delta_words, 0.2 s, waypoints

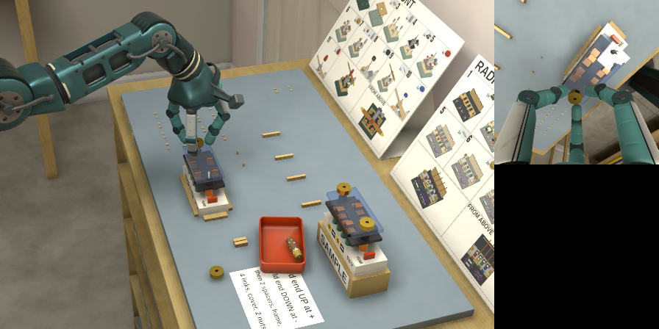R -78 798 1120, 0 100 0, -91 0 -42, 32, tips 0 -24 153, 21 12 153, -21 12 152. Base. Camera 1737, 1 61 80, 100 -2 0

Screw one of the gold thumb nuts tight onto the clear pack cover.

R away 1 cw 1 close 14t500507500i494496500m506496500 B500500500
